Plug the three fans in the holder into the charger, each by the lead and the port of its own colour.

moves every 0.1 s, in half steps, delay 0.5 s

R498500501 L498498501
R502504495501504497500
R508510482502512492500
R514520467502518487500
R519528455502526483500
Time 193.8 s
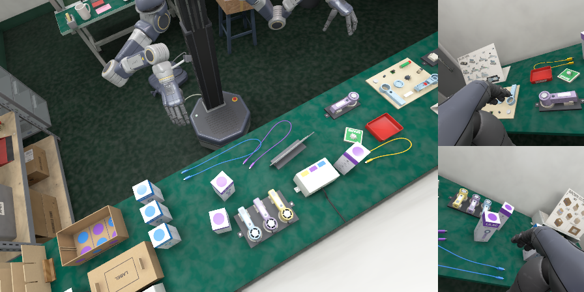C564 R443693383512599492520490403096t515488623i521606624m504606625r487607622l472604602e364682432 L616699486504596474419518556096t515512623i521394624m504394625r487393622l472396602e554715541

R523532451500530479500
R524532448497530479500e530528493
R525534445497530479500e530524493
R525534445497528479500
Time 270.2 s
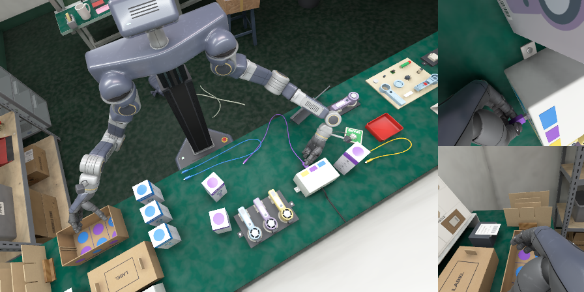C564 R352715277526571434407500463093t515493624i521601625m503600625r487601622l473598606e345732376 L573767348431510428484401502000t518463624i517444626m505460609r490458556l478459551e543719433

hold
Lm500500503
Lm499497504
L502496492m499495505
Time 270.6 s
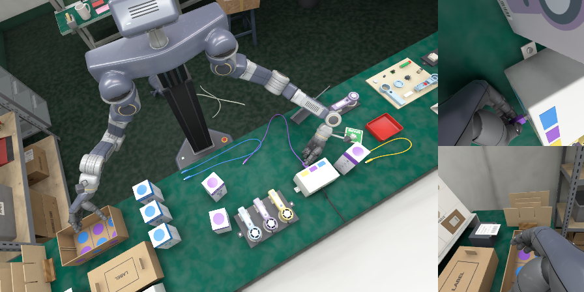C564 R352715277526571434407500463093t515493624i521601625m503600625r487601622l473598606e345732376 L574767348431510428484401502000t518463624i518444626m505459609r490458556l478459551e543719433

hold
hold
hold
hold
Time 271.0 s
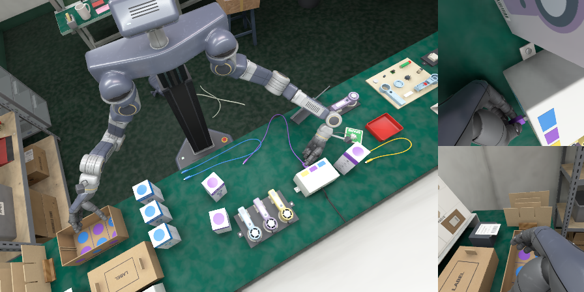C564 R352715277526571434407500463093t515493624i521601625m503600625r487601622l473598606e345732376 L574767347431510428484401502000t517463624i517444626m506462609r490458556l478459551e543719432

hold
hold
hold
L502498499t502492497i501508497m500499500
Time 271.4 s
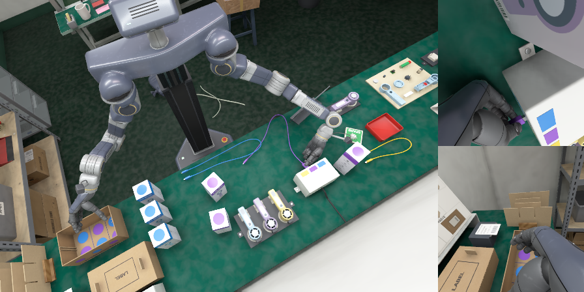C564 R352715277526571434407500463093t515493624i521601625m503600625r487601622l473598606e345732376 L574767347431510428484401502000t517462624i517444626m506461610r490458556l478459551e543719432

L499498503498500501500t500501500i500501500m500500499e503496505
L499500503t500502500i500499500m499500500
L499500503501498502500t500503500i500498500m500500501
L495498507502496504500t500503500i500496500
L492498514505494504500t500503500m500500499r500500501
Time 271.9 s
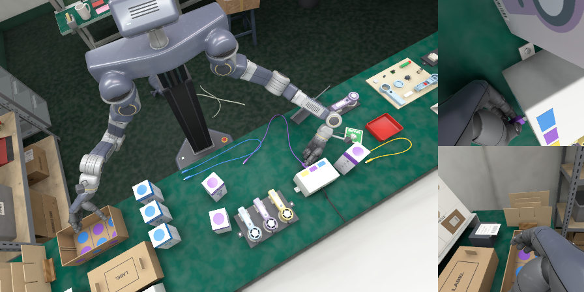C564 R352715277526571434407500464093t515493624i521601625m503600625r487601622l473598606e345732376 L574767347431510428484401502000t517462624i517444626m506461610r490458556l478459551e543719432

L491498516506494506500t499502500i499497499m501501481r500502503l501502502
L491498516505494509500t498501500m501499473r500502506l500502505
L490500515505494509500m501497475r500501504l500501504
L491500512504494507500i499500500m500495485r500500503l500500503
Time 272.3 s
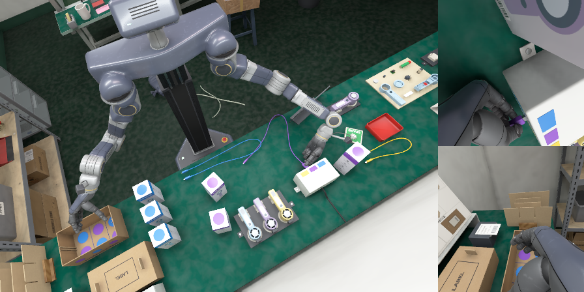C564 R352715276526571434407500464093t515493624i521601625m503600625r487601622l473598606e345732376 L574767347432509428485401502000t517465624i517442626m505462610r490458556l478459551e544718432

L493498508502496504500m500498494r500500502l501500502
Lm500499497r500500502
Lm500499499r500500502l500500502
Lr500500502l500500502
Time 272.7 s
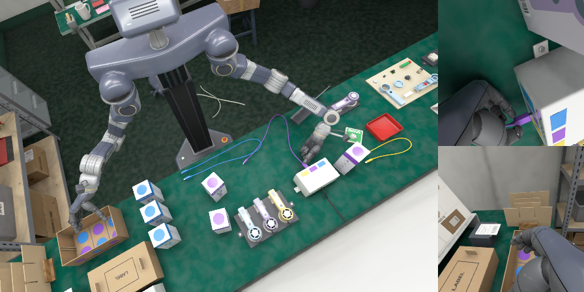C564 R352715277526571434407500464093t515493624i521601625m503600625r487601622l473598606e345732376 L572767350435508425490400498002t516467624i516439625m507462587r490460560l478461554e542720436

Lt499497500i500503500m499498497r500500503l500500502
L499498498t499496500i500504500
L498500496501500497500t500496500m500499498
Lt500496500i500504500
Lt500496500i500504500
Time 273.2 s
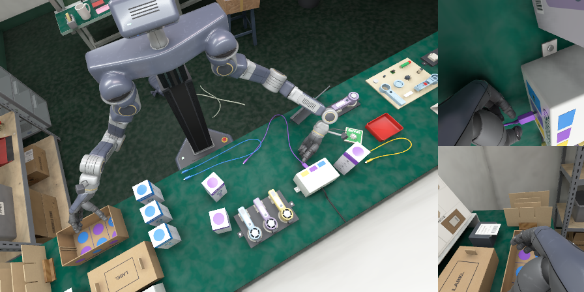C564 R352715277526571434407500463093t515493624i521601625m503600625r487601622l473598606e345732376 L571767352436508423493400496004t515468624i515439625m507458577r490459564l478461558e541721438

Li500504500
Li500500499
Lt501491497i502510496m500500499r500500499
Lt503481492i504520491m500500497r500500497l501500498
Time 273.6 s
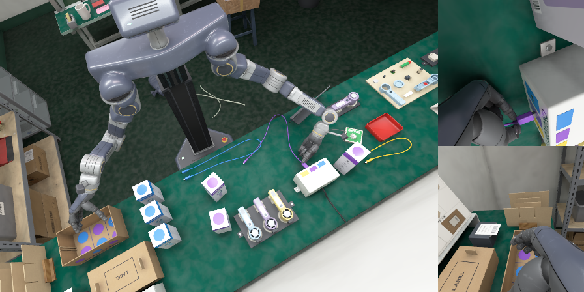C564 R352715277526571434407500463093t515493624i521601625m503600625r487601622l473598606e345732376 L571767351436509423492400496000t515464624i516442625m506457574r490460566l478461559e541721438

L501498502t503474487i505527487
L503496501t503478489i505523489m500500497r500500497l501499497
L504494498t503484493i503517492m500500497r500500497
L505494497t504484493i504518491m500500497r500500497l501500498
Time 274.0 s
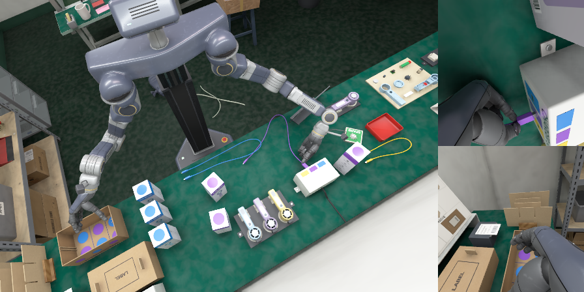C564 R352715277526571434407500463093t515493624i521601625m503600625r487601622l473598606e345732376 L571767351436509423492400496000t515462624i516444625m506457574r490460566l478461559e541721438

Lt502502503i500500502m500500504r500500504l500501503
L504494495
Li500502500
Lt503488496i503513495m500499500r500500499l500499500
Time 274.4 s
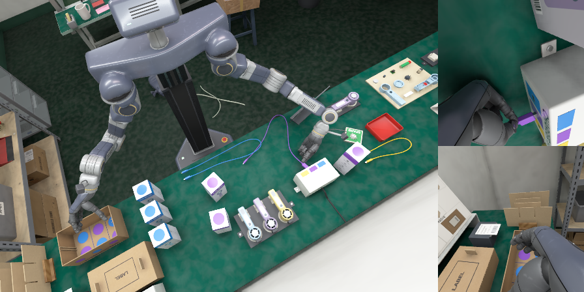C564 R352715277526571434407500463093t515493624i521601625m503600625r487601622l473598606e345732376 L571767351436509423492400495000t513455622i517449624m506457571r490460563l479461557e541721438

Lt504477490i505524489m500500497r500500497l500500498
Lt505472486i506530485l501500497
Li505529485m500500497r500500497l501500497
L498500501500500500500m500500497r500500497
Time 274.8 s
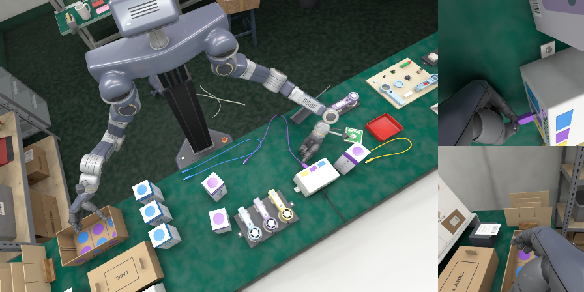C564 R352715277526571434407500463093t515493624i521601625m503600625r487601622l473598606e345732376 L572767352436509424492400495000t514459625i516446626m507457574r490460566l479461559e541720438

Lt506475488m500500497l501499498
Lm500500497r500500497l500500498
Lm500500497l500500498
Lm500500497r500499497l500500498
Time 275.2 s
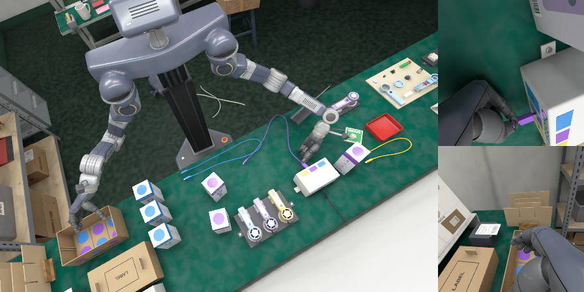C564 R352715277526571434407500463093t515493624i521601625m503600625r487601622l473598606e345732376 L572767352436509424492400495000t512455623i516448626m507457571r490460563l479461557e541720438

Lm500500497l500499498
L501496497m500500497r499499498
L503494494m500499498r499499498
L505494493m500499498l500499499
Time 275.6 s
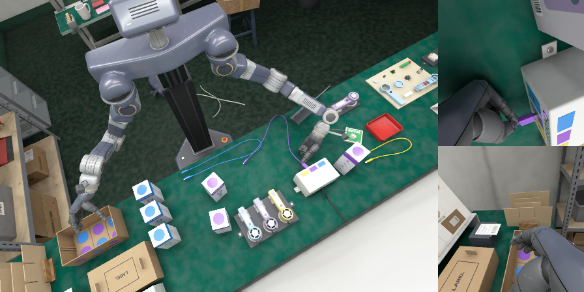C564 R352715276526571434407500464093t515493624i521601625m503600625r487601622l473598606e345732376 L572767352436509424492400495000t511455623i517449626m507456568r490460560l479461554e541720438

L506492490r500499499
L505492488r500498499l500499499
L507492487
L506492485
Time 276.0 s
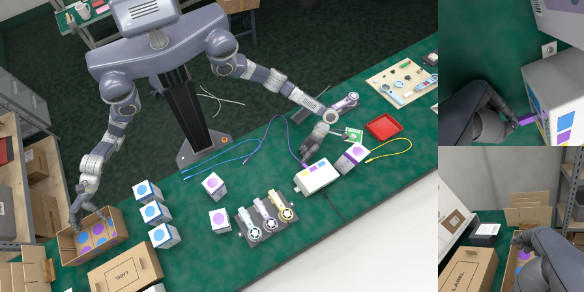C564 R352715277526571434407500464093t515493624i521601625m503600625r487601622l473598606e345732376 L572767352436509424492400495000t511455623i517449626m507456564r490459557l479460552e541720438

hold
L504494486
hold
hold
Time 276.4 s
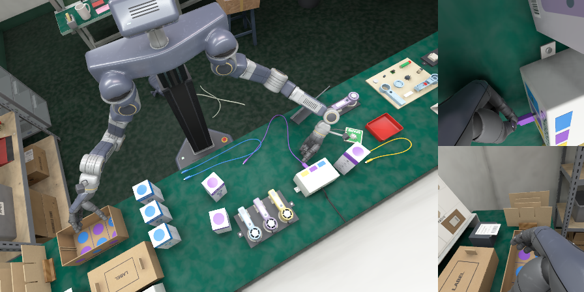C564 R352715277526571434407500463093t515493624i521601625m503600625r487601622l473598606e345732376 L572767351436509424492400494000t511455623i517448626m507455563r490457556l478459551e542720437

hold
L505492484
L506492481
L507492480
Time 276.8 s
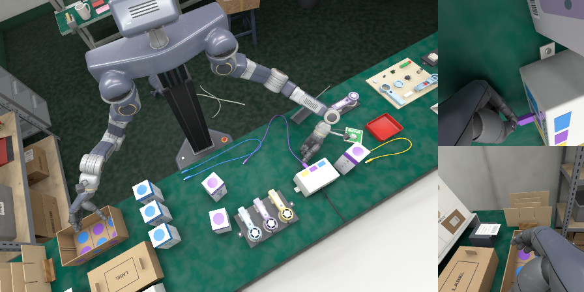C564 R352715277526571434407500463093t515493624i521601625m503600625r487601622l473598606e345732376 L573767351436510424492400494000t511454623i517448626m507455563r490457556l478458551e542719436

L507492480
L506494481
hold
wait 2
L501494490t507480490i505524488m500500501r500501501l500500501
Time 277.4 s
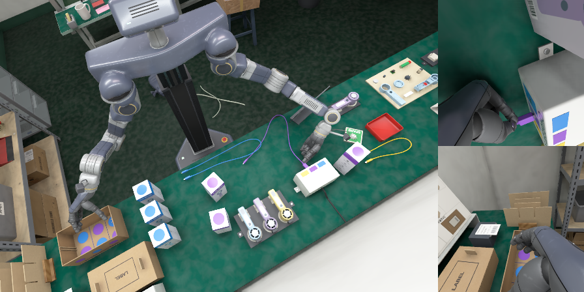C564 R352715277526571434407500463093t515493624i521601625m503600625r487601622l473598606e345732376 L573766351436510424492400494000t511454623i517448626m507455563r490457556l478458551e543719435

L503494501499500498500t506496497i502508495m500501505r500502504l500500503
L509494509500500500500t505513501i499491499m500499508r500502508l501502507
L517488518t504517502i499486500m500501509r500502508l501502505
L514474526i498487501l500501503
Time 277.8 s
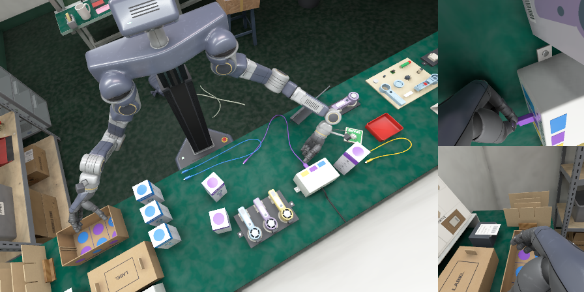C564 R352715277526571434407500463093t515493624i521601625m503600625r487601622l473598606e345732376 L574766351436510424492400494000t510454623i517448626m507455563r490457556l478458551e543719435

L510462531t500508501m500501504r500501503l500500502
L503458523
L499462514r500500501
L497478506l500500501
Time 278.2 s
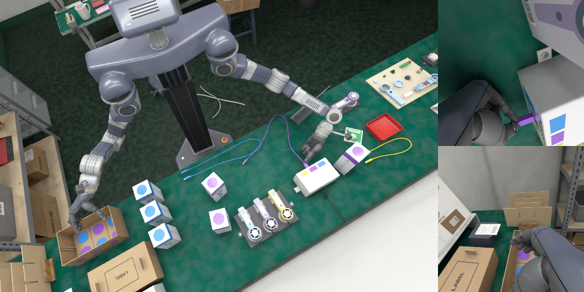C564 R352715276526571434407500464093t515493624i521601625m503600625r487601622l473598606e345732376 L575766352435510424492400494000t514460623i517446624m507455569r490459561l478460555e543718435

L496492502
hold
hold
L486496503503504494500l501501501e500496512
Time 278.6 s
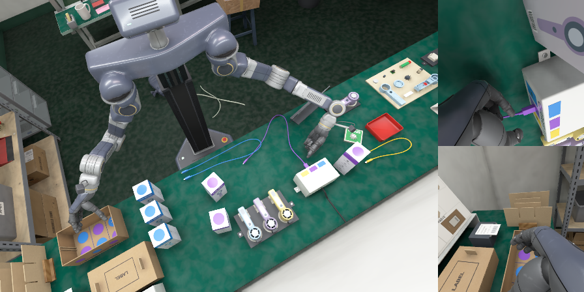C564 R352715277526571434407500464093t515493624i521601625m503600625r487601622l473598606e345732376 L577758357436510424492400494011t515472625i515435625m507456574r490460566l478460558e544717440

L470494503508510486500
L455490504514514479500
L444490506516518475500
L440492503515520474500
